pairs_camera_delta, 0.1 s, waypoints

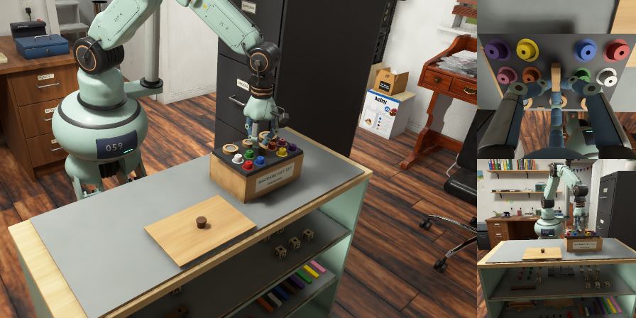R 59 -46 1150, -3 86 52, -98 7 -17, 11, tips 0 -15 146, 12 6 146, -11 6 145. Base. Camera 1506, 6 -85 -52

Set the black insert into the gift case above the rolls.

position x=+0 y=-9 z=+15 rotation rx=+0.2 ry=-0.8 rz=+1.3 grip=-11 thumb thumb_x=+1 thumb_y=+20 thumb_z=-11 index index_x=-19 index_y=-19 index_z=-16 middle middle_x=+13 middle_y=-9 middle_z=-8 | base forward=+0 left=-1 turn_left=+0.0
